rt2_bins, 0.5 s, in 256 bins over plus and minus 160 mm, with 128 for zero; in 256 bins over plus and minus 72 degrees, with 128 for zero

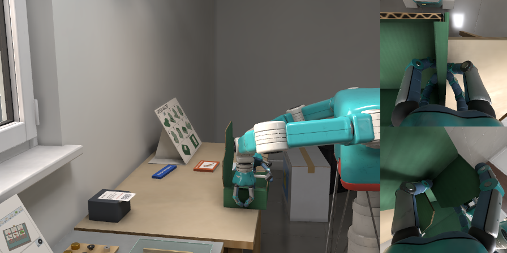R 447 -99 789, -1 71 -71, 1 71 71, 63, tips 0 -37 123, 75 0 120, 0 40 123, -93 0 111. L 454 125 770, 0 1 -100, -72 69 1, 17, tips 0 11 120, 19 0 120, 0 -20 120, -11 0 119. Base. Camera 280 1746 1410, 22 -95 -21, -98 -22 -1

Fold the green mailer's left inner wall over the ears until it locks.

0 128 128 128 128 128 128 118 128 128 128 128 128 128 128 128 128 128 128 128 128 129 130 128 128 128 208 128 131 128 129 128 128 128 127 127 125 128 129 128 128 128
